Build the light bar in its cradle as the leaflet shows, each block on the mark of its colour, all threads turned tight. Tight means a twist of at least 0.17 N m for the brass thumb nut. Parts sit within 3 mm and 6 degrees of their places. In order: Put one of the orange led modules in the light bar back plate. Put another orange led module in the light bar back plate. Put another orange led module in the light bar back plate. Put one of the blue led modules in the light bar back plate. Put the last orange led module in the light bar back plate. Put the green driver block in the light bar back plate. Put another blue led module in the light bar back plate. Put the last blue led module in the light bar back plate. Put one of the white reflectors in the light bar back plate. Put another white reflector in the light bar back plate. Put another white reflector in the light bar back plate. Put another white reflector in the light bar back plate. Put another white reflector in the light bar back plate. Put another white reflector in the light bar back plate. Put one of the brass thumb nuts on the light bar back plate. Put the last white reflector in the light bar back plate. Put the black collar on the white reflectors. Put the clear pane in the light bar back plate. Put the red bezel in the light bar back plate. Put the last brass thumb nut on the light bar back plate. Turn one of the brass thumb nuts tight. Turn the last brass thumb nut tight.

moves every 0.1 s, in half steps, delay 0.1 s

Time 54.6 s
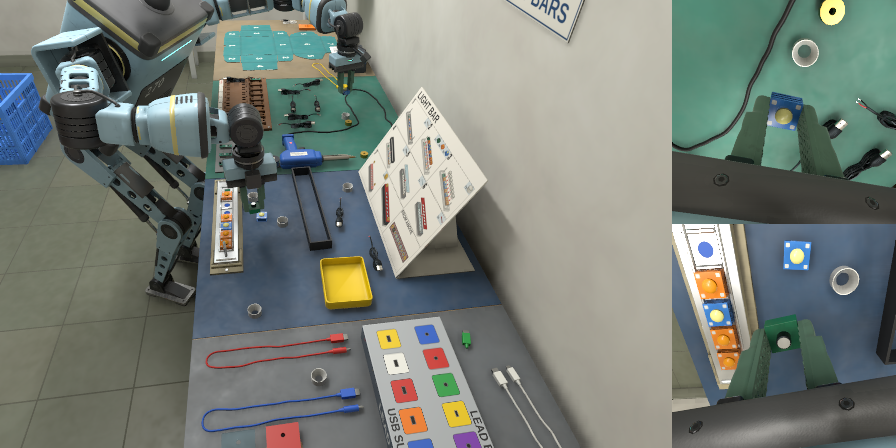C541 R455667458501600500595499531025e378607446 L510667616501600501412501452026e458604672

R460500563500510500500 L414500440500514503500e500482490
R460500560500510500500 L416500439500514500500
R459502561501508502500 L417500440500514500500
R459498561501508502500 L417498440498514501500
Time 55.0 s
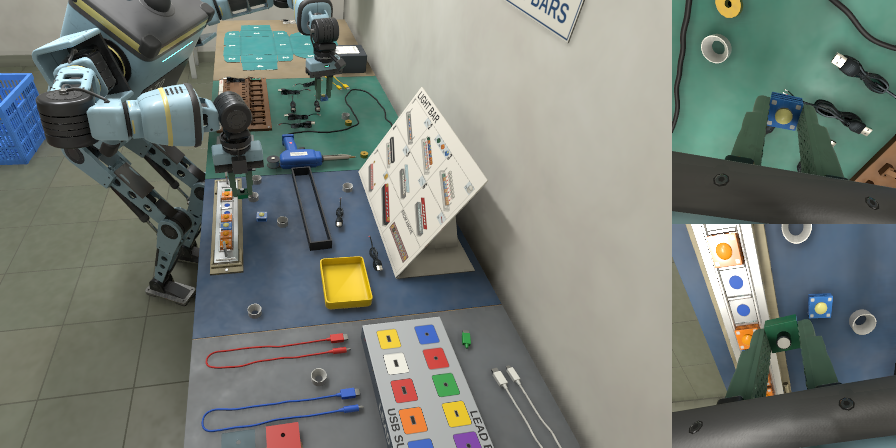C541 R446667471501600500597499524025e373606444 L492668603500600501408501462026e458601671

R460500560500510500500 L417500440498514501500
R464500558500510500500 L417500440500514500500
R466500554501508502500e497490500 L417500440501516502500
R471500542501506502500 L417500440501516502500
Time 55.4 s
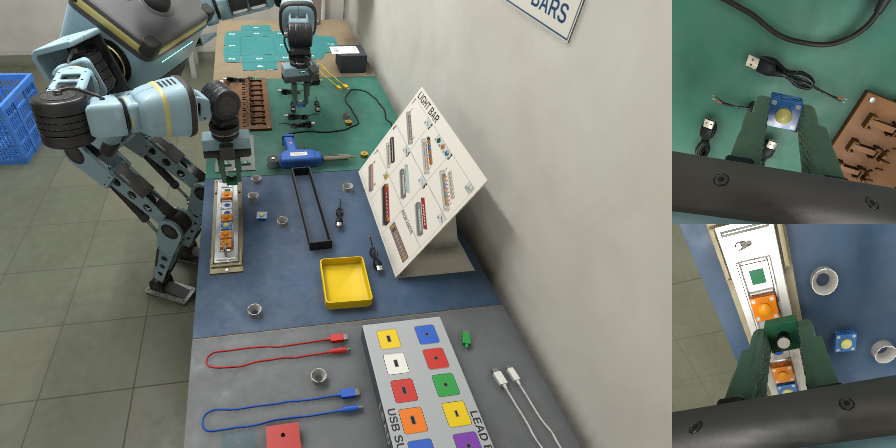C541 R438667484501600500599499517025e371606444 L474667590501600501404501472026e460600664

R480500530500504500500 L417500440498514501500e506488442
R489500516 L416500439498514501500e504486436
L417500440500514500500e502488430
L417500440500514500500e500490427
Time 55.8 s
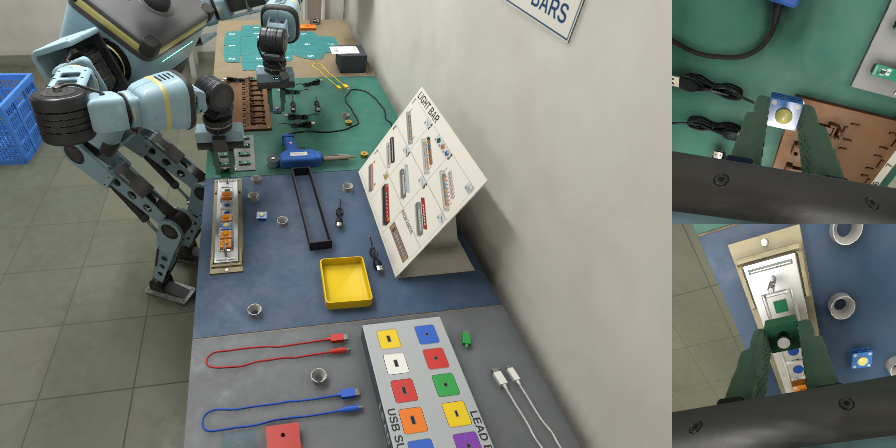C541 R433667491501600500599499514025e372604444 L456667577500600501402500483026e461597651

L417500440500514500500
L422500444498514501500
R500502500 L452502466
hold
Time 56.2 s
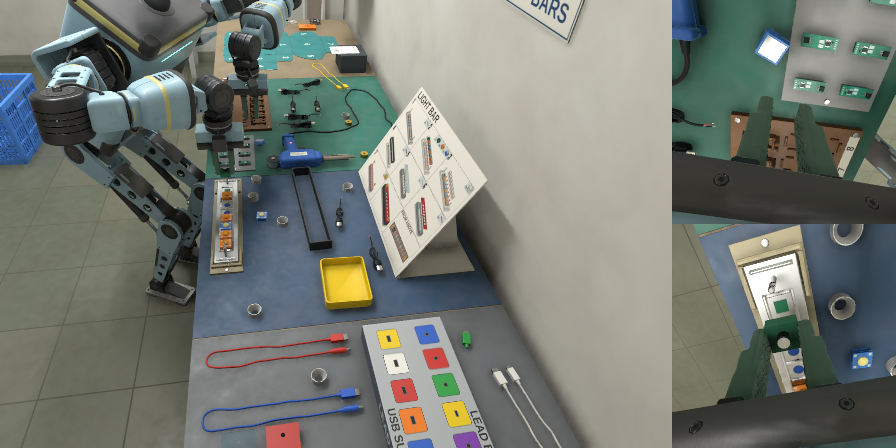C541 R433667491501600500599499514025e372604444 L438667564501600501400501493021e461596635

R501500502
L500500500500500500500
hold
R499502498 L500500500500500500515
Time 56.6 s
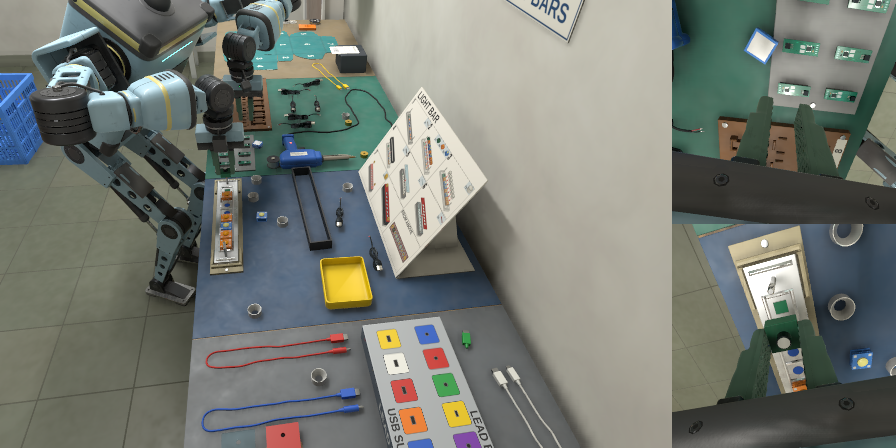C541 R433667491501600500599499514025e372604444 L436667562500600500400500494021e460596633

R497520500 L507504500506486501500
R496544501 L512508496514470502500
R497556500501502502500 L514512492520462503500
R498552501 L514512492519460505500
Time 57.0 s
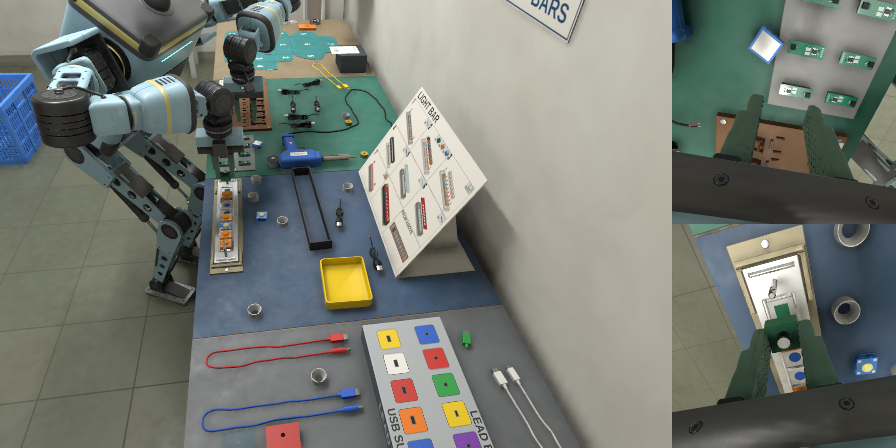C541 R432672491501600500599499514025e372606444 L437668562499600505401500483036e460596630

R500536500 L515512493518460507500
R500522500 L515510493518460507500
R500512500 L511510492516462508500
R500508500500500500511 L511512492517462509500
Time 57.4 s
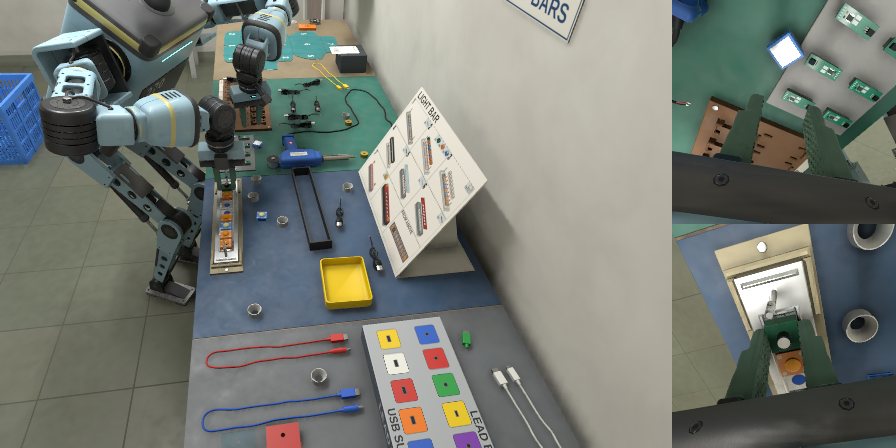C541 R432680491500600500599500513025e373610444 L440671560491598518411500455036e459598624

L513512490516460511500
L512510489514460512500
L510510490512462513500
L510510490511462514500
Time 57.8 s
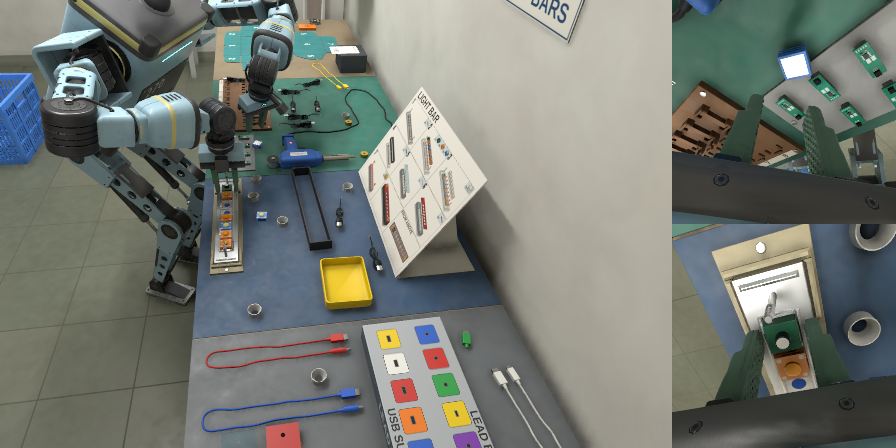C541 R433681491500600500599500513036e373610444 L443673558477594525428501430036e459603619

L512510489511460514500
L512510486512460516500
L509510486511460517500
L509510486508462517500e502524499
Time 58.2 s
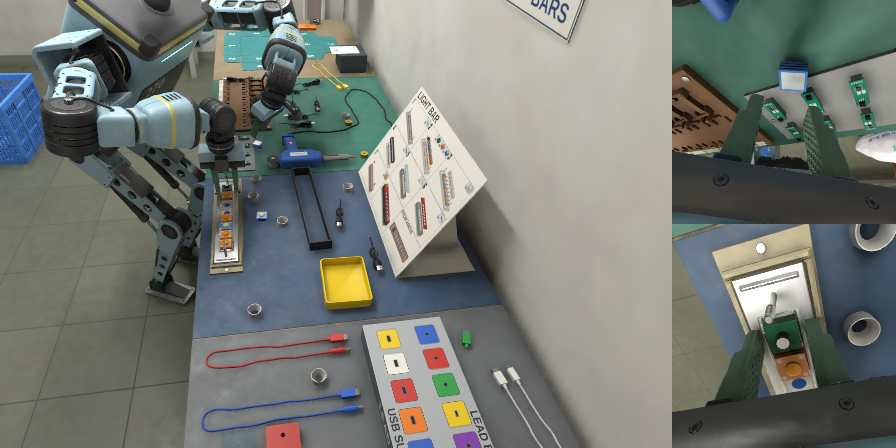C541 R432681491500600500599500513036e373610444 L445675556459588523452501412036e459609617

L508506491503474510500e503514500
Le501502502
hold
hold
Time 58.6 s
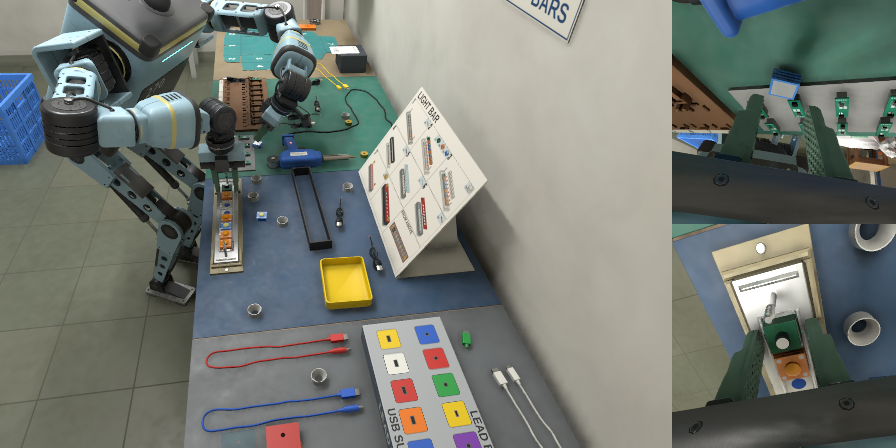C541 R433681491500600500599500513036e373610444 L447677554448584517470501405036e460612617

R502474499 L497508502500500500500
R505446494e494474502 L492518503
R527438477500502500500 L491526504500498500500
R551448458500506500500 L492528503
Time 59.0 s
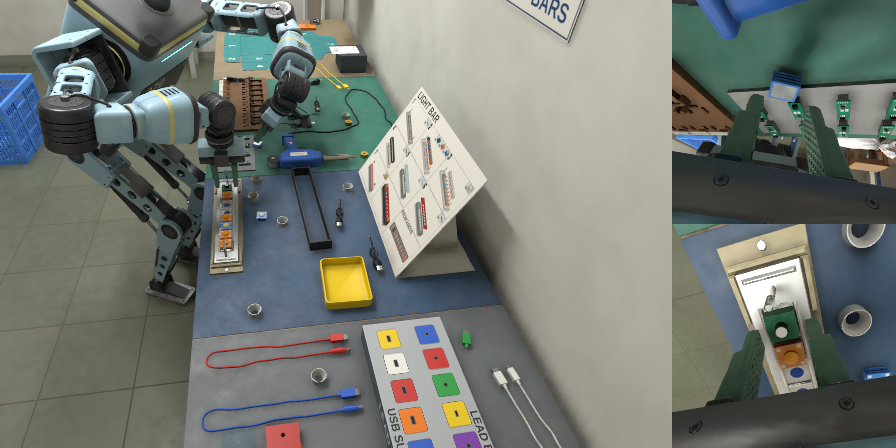C541 R433675491500600500599500513036e372607444 L446678554448584517470501405036e460612618

R569468445500506500500 L495526504
R577488436500506500500 L494520502
R579506435498506501500 L497512500
R574516439498506501500e545504519 L500508500500500500485
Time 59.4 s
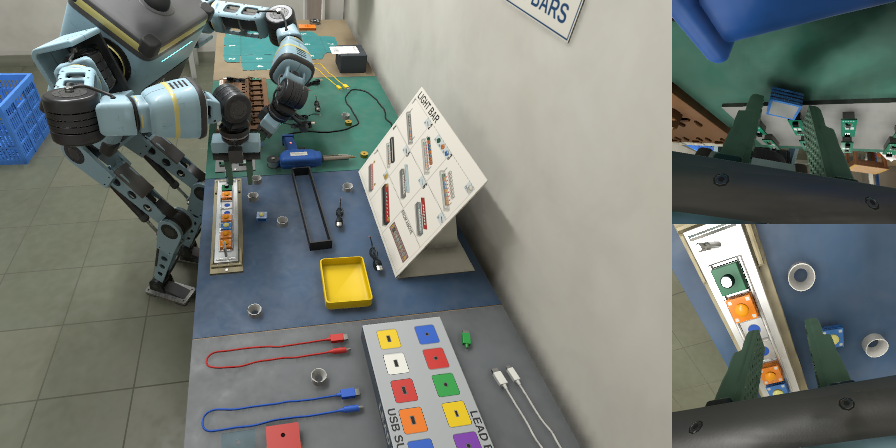C541 R446668480500600501600500509036e377605446 L444684555448584517470501404036e460615618

R553530457499504498500e534506515
R526538478499504498500
R508528491
hold
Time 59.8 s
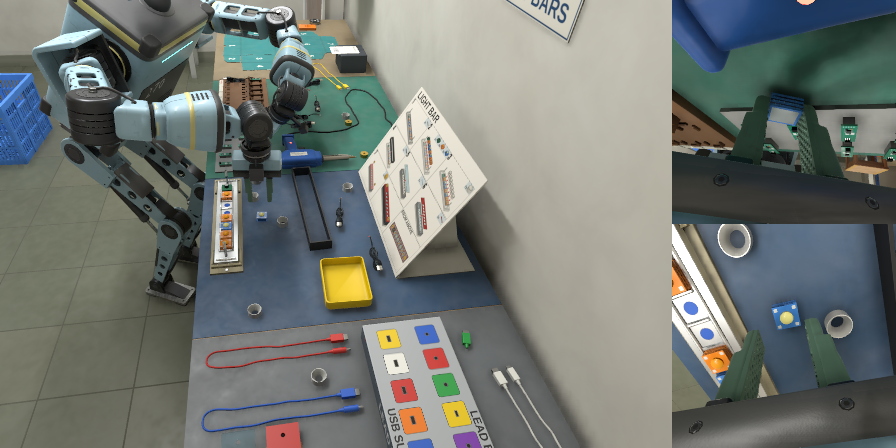C541 R458673470500600500600500505036e384607449 L444685555448584517470501404026e460616618

hold
hold
R499522498 L500494500
R498542494 L499486498
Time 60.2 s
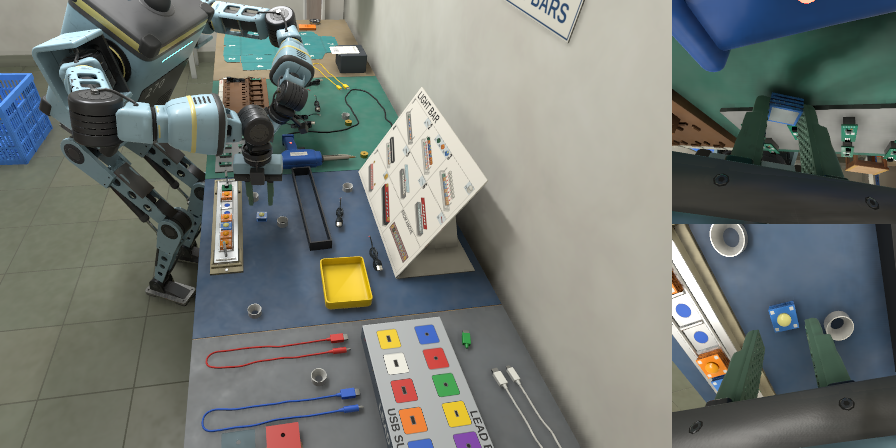C541 R458674470500600500600500505036e385607449 L444685555448584517470501404026e460616618

R498548494500498500500 L500476497
R500540497 L502466499
R500526500 L500456500
R500512500500500500484 L501452502499502498500
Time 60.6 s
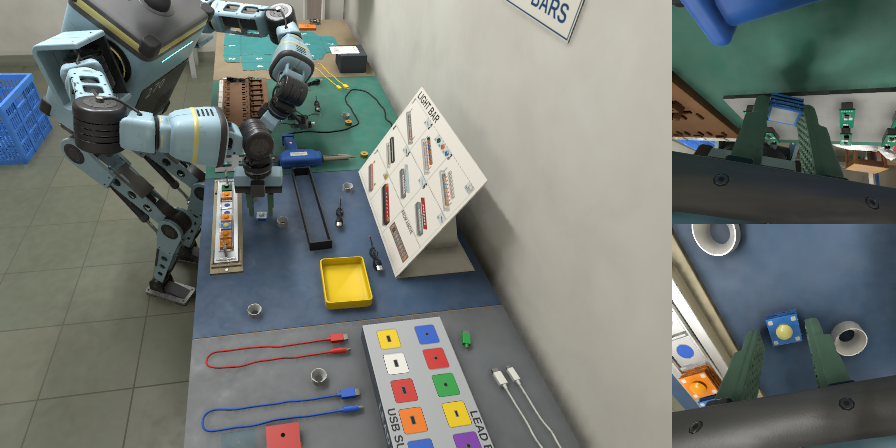C541 R458683469500600500600500506036e385611449 L444680555448584517470501405026e460613619

L515456503497512490500
L530462507493522480500
L543468510488532474500
L551472511484536469500
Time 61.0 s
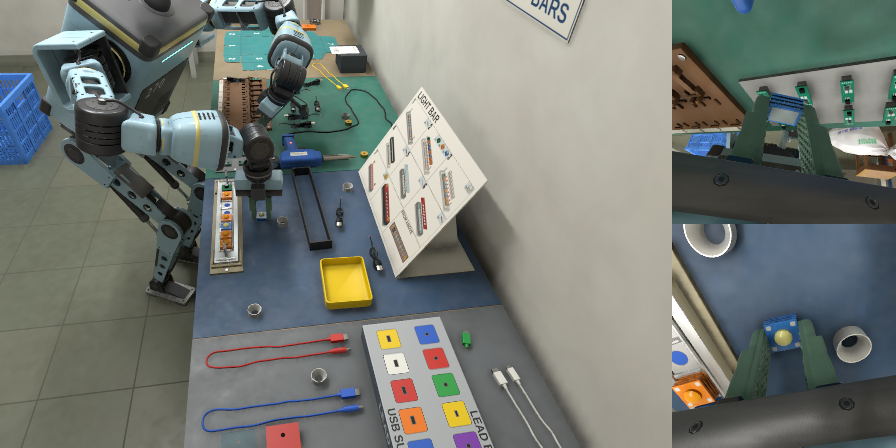C541 R458685469500600500600500506025e386612449 L447670555456588518462500407026e460606620

R501500502 L557476512482540466500
L561478514476544465500
L566480515469548466500e505466559
L569484515465550467500e507476575
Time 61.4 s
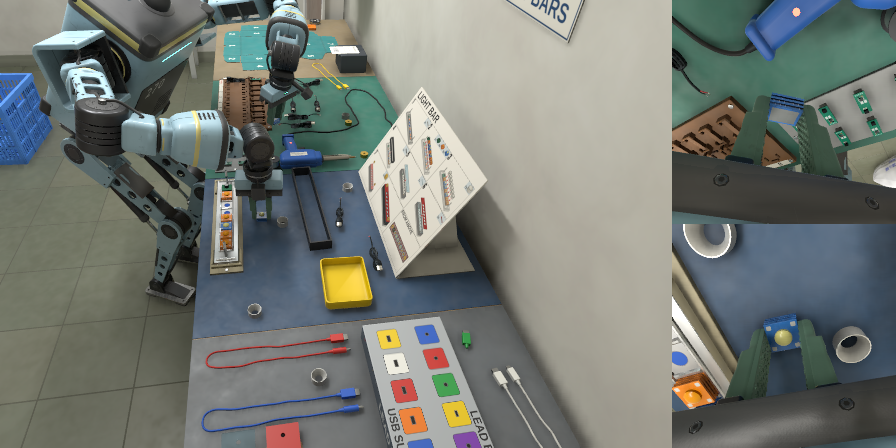C541 R458685469500600500600500506025e386612449 L460665558484598514436501423026e460598626

L572492516461552469500e509496588
L572498516458552471500
L573504517455552477500
L572510516451554482500
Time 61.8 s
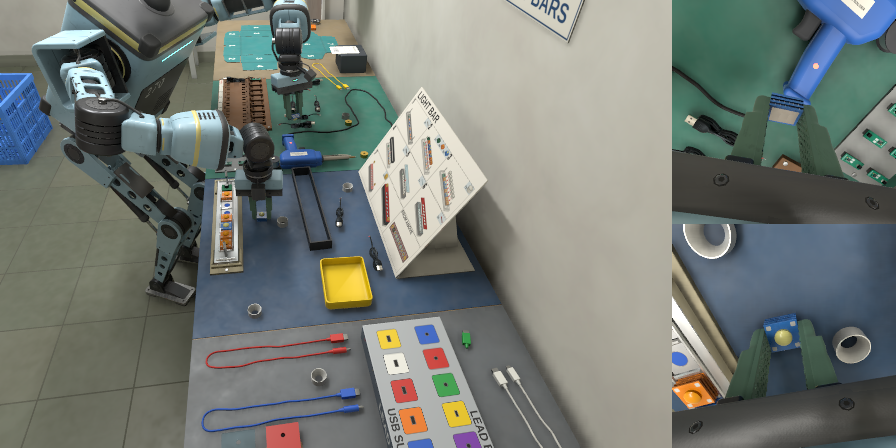C541 R458685469500600500600500506025e386612449 L475663561508599486412501453026e461596644

L569516515453552488500
L568518514453550491500
L564522512454546495500e493610553
L562526513457544500500e489630526
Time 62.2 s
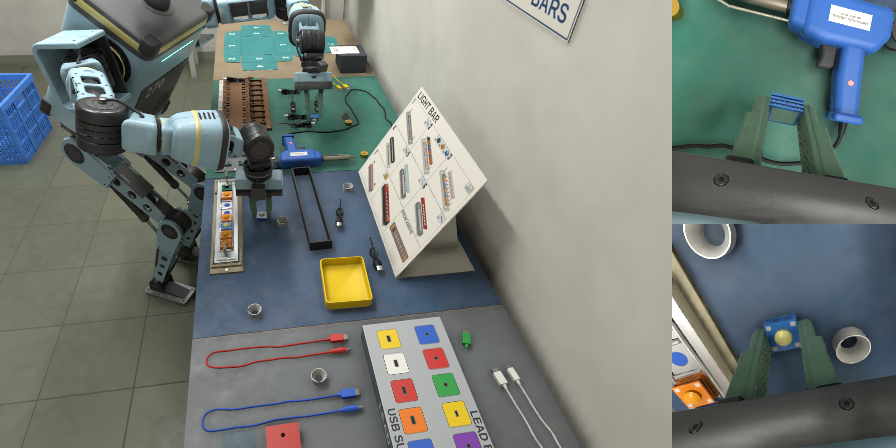C541 R458685469500600500600500506025e386612449 L490666564505587450400500490026e462612664

L558532514461542502500e491620492
L552534513462540503500
L544534509466534505500
L538534507472530506500
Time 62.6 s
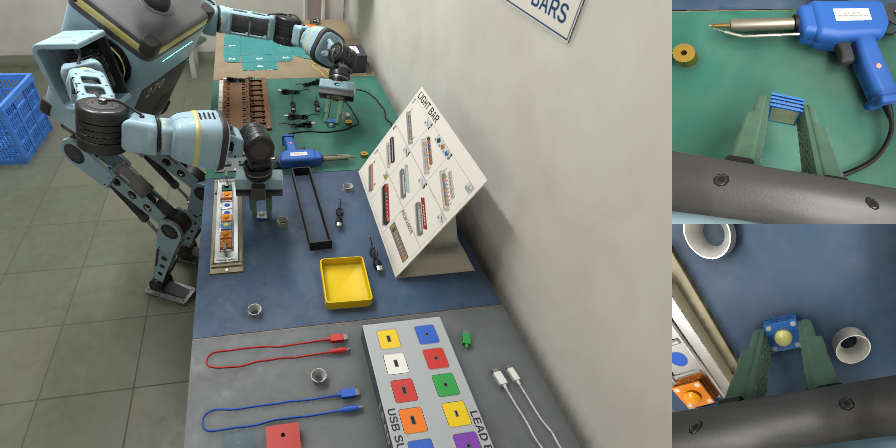C541 R458685469500600500600500506025e386612449 L503672568484568428402500521026e460636664

L522536503482520503500
L508536501
L503532500500502500500
L500526500
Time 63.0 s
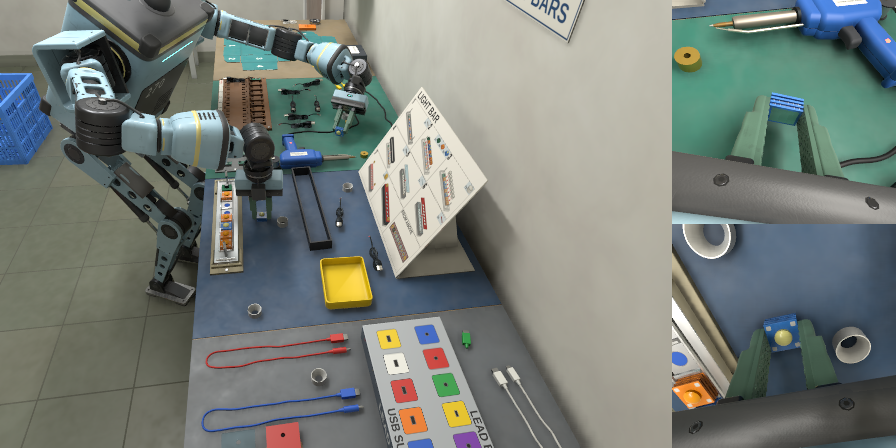C541 R458685469500600500600500506025e386612449 L508680569471556423407500536026e460642653

L499520498
L501514502
L501506502
L500502500500500500515
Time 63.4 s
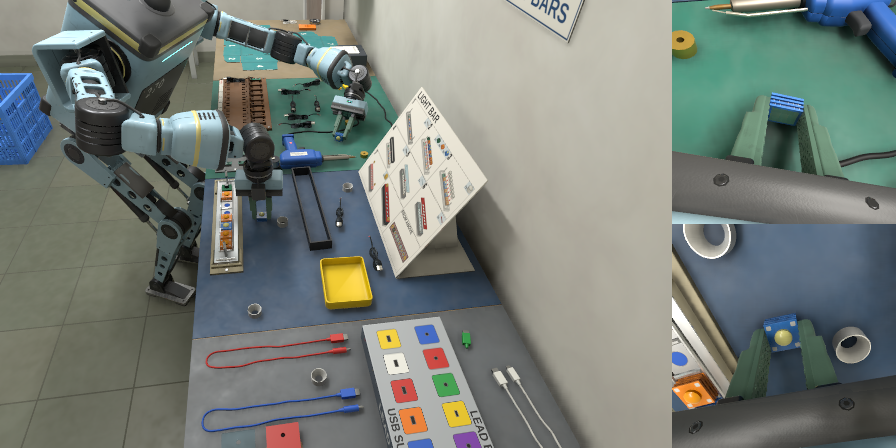C541 R458685469500600500600500506025e386612449 L508684569470557423407500536026e460644652

hold
hold
hold
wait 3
L500500500511500494500
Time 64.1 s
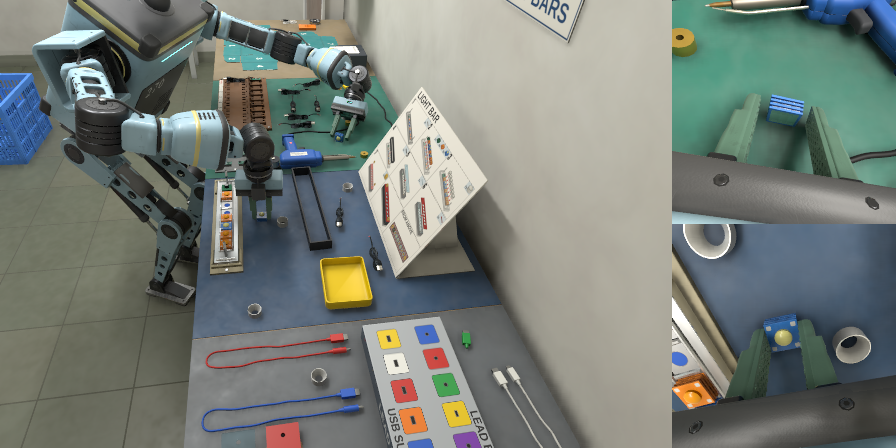C541 R458685469500600500600500506025e386612449 L508685569470557423407500536041e460644651

L500500500527500489500
L502496499542500483500
L502496499551500481500
L499498498557500479500
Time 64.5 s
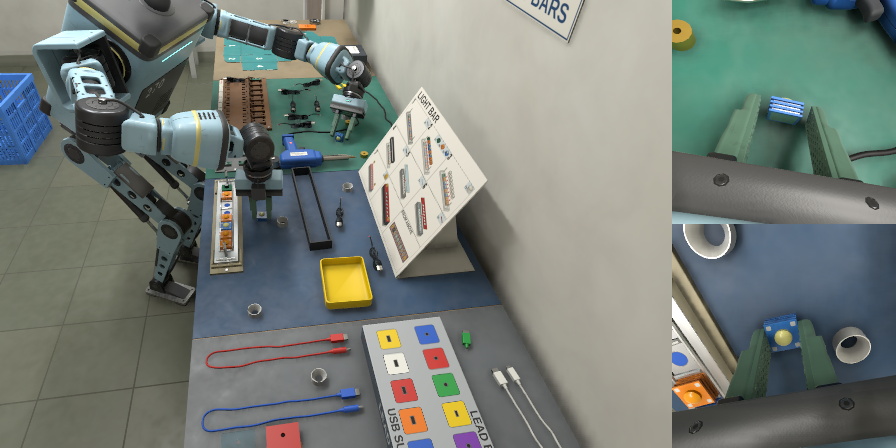C541 R458685469500600500600500506025e386612449 L508684568476575438407501536041e462636650

L499500498560500477500
L499498498563500474500
L499498498566500475500
L500500497566500475500
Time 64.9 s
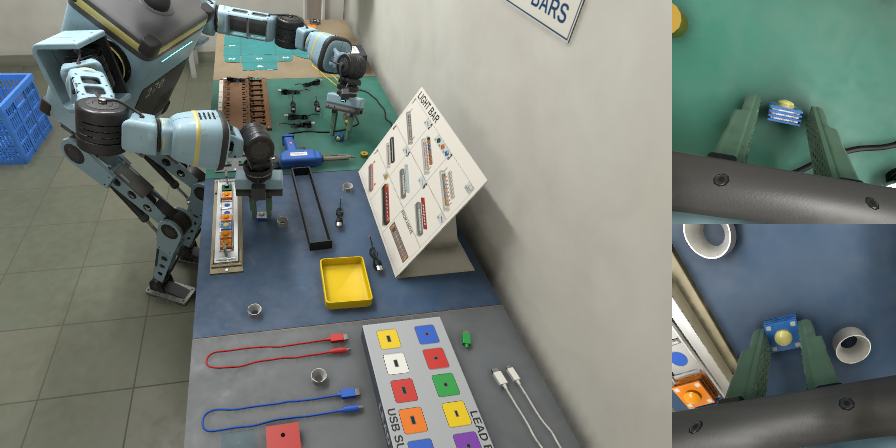C541 R458685469500600500600500506025e386612449 L508684568490596473407500536041e464626642

L502502499565500476500
L500502500562500476500
L499502498557500476500
L498502497553500480500
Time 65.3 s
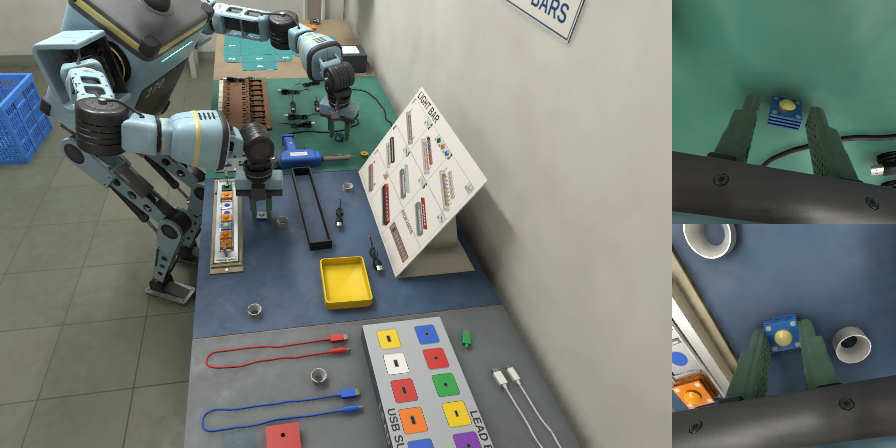C541 R458685469500600500600500506025e386612449 L508684568510596526407500536041e458619614

L499502498547500482500
L499502498532500489500
L499502498514500495500
hold
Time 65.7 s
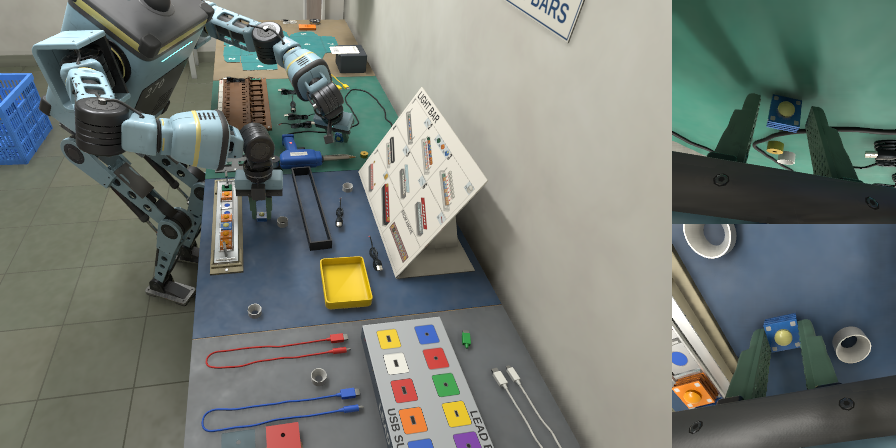C541 R458685469500600500600500506025e386612449 L508684568520584551407500536041e451623600

hold
hold
L498504501
L498508501500500500480
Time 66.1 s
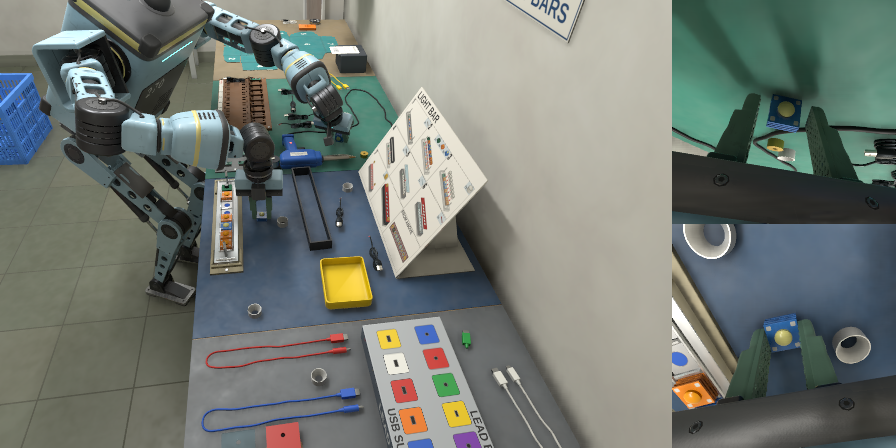C541 R458685469500600500600500506025e386612449 L508684568520583552407500536041e450624599

hold
L499502498
hold
R499496498
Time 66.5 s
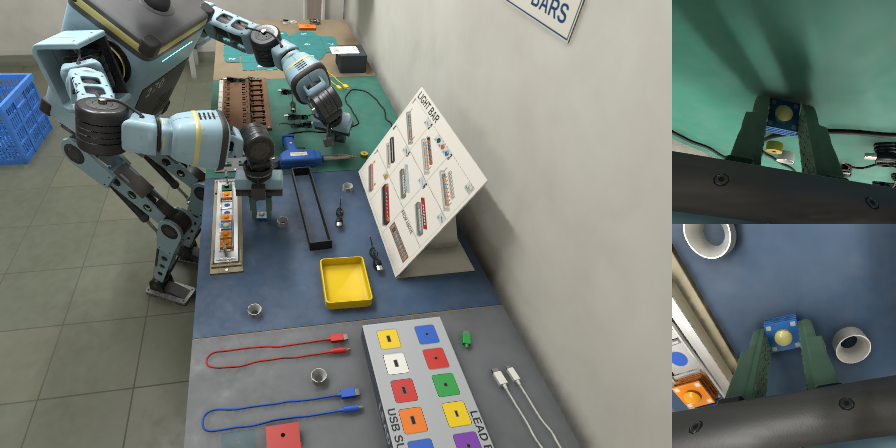C541 R458685469500600500600500506025e386612449 L508685568520583552407500536026e451624599

R499474498 L500494500
R497446500 L500490500497500502500
R483426501500496500500 L500490500483500508500
R460422500500492500500e456466485 L500494500468500511500
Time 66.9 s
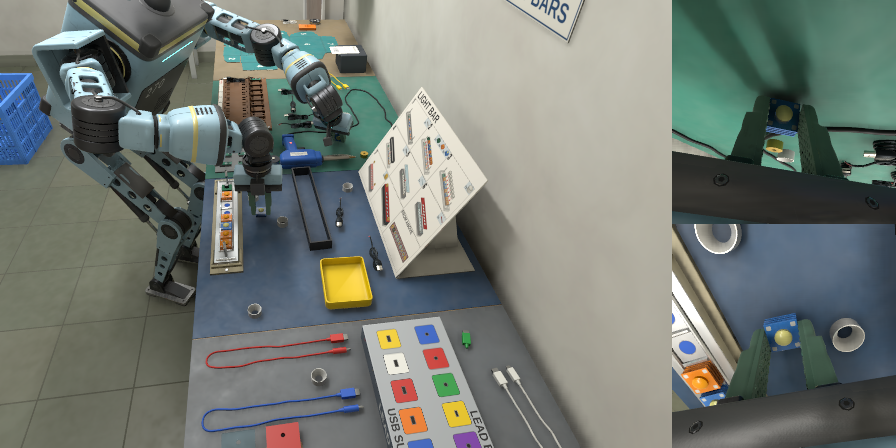C541 R458679469500600500600500506025e384610449 L508684568520583551407500536026e451623600

R430444498500490500500 L501494502455500517500
R414472495501490502500 L497494500446500521500
R421492495501492502500 L499494498441500525500
R440498498501494502500 L499496498437500526500
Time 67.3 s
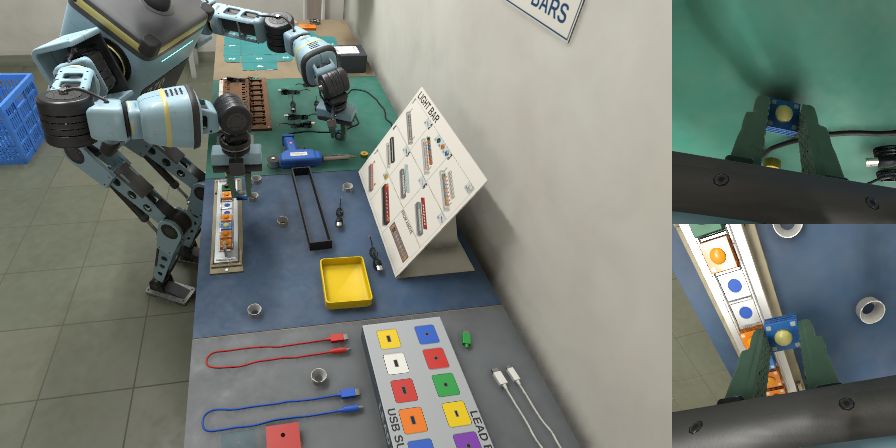C541 R444667469501600500599499513025e371606444 L508683568509597523407500536026e460619618

R467500500500496503500 L500498500432500526500
L500498500431500528500
R500500500 L500498500431500528500
R500502500500500500500 L500498500434500525500
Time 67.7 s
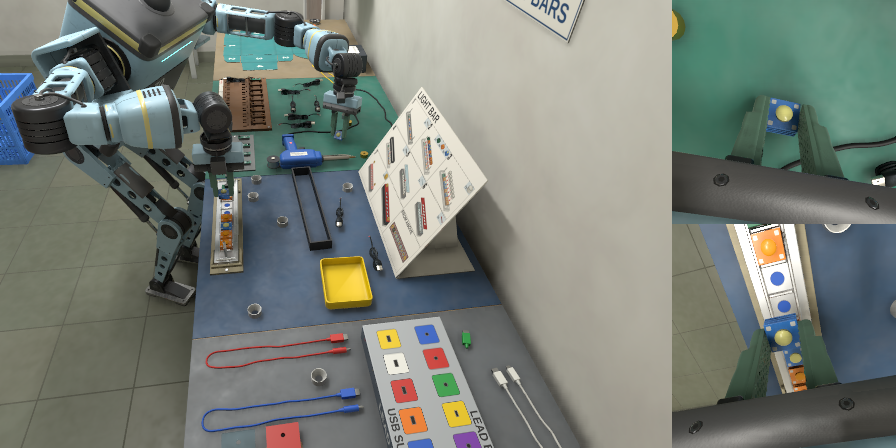C541 R436667468500600500599500516025e364607442 L507682567490596475407500536026e464625640

L501500502438498524500
L501502502444498522500
L501502502451500518500
L501504502460500513500
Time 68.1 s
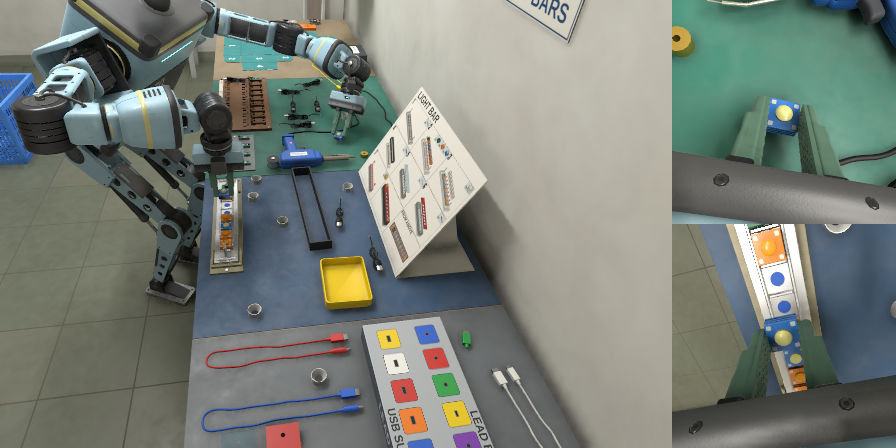C541 R436667468500600500599500516025e364607442 L507682567475572435407500536026e461638651

L500508500477500510500
L499514498
L499512498
L500512500
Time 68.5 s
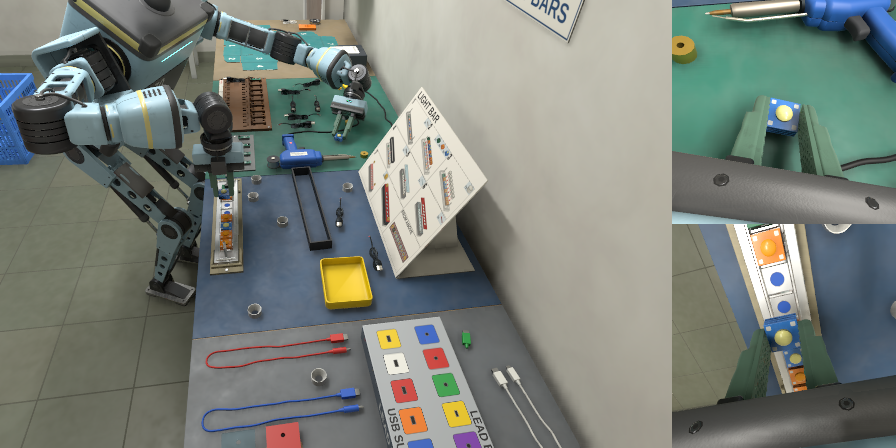C541 R436667468500600500599500516025e364607442 L507684568470556423407500536026e459645651

hold
L500504500500500500513
hold
hold
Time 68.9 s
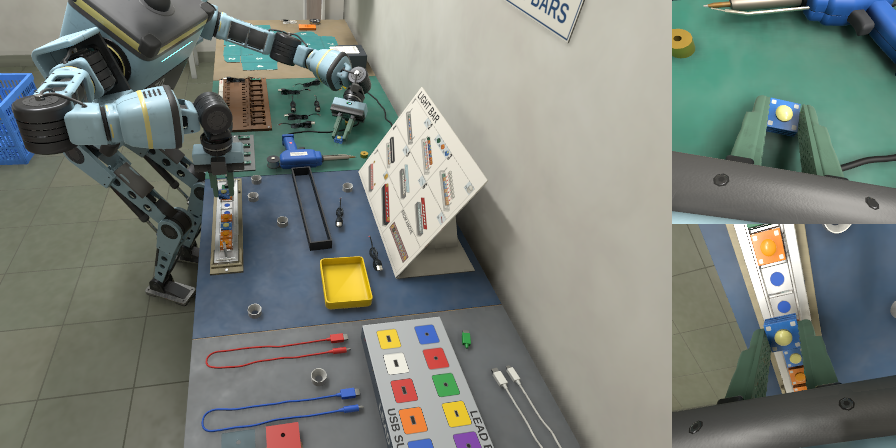C541 R436667468500600500599500516025e364607442 L508685568470556423407500536026e459645651

hold
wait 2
L500496500
L500482500503500498500
L500468500509500496500e510470513
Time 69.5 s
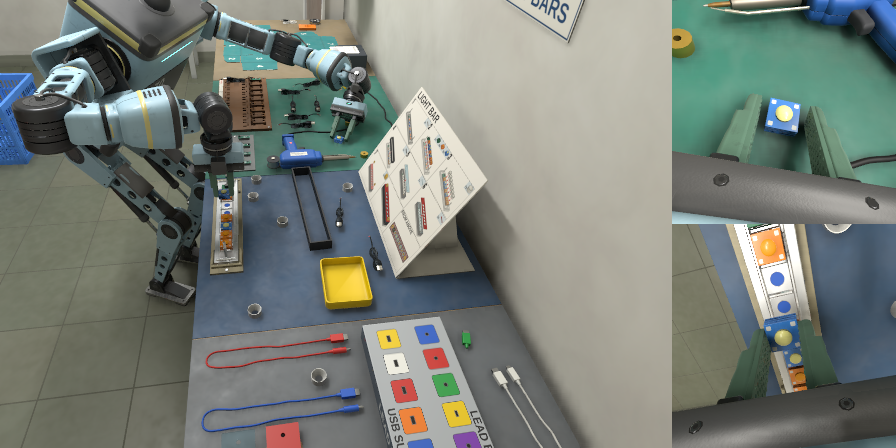C541 R436667468500600500599500516025e364607442 L508685568470556423407500536039e459645651

L500474503520500493500
L500486503530500490500
L501494502533500487500
L501494502533500487500
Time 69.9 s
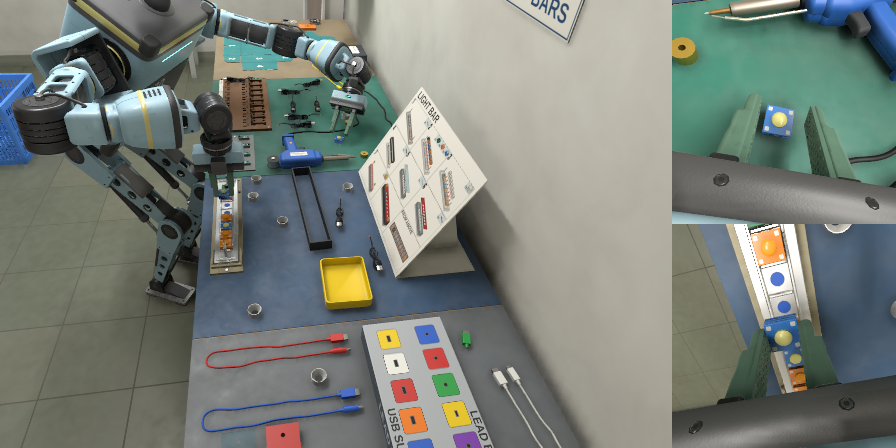C541 R436667468500600500599500516025e364608442 L507680568474568431407500536039e461638653

L501496502533500487500
L501494502533500487500
L500494503533500487500
L501494502533500487500
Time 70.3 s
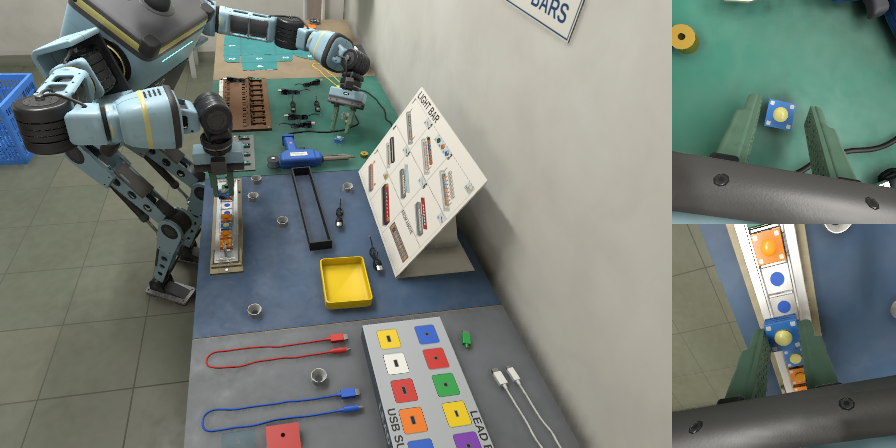C541 R436667468500600500599500516025e364608442 L508679568481585451407500536039e463630649

L501494502535500486500
L501492502535500486500
L500492500533500487500
L500494500533500487500
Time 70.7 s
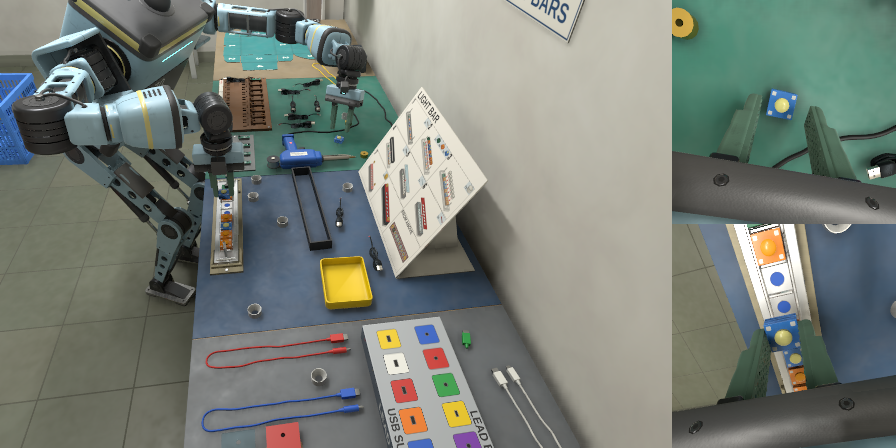C541 R436667468500600500599500516025e364608442 L508677569490596474407500536039e464622642

L501494502533500487500
L501492502532500489500
L500494500520500493500
hold
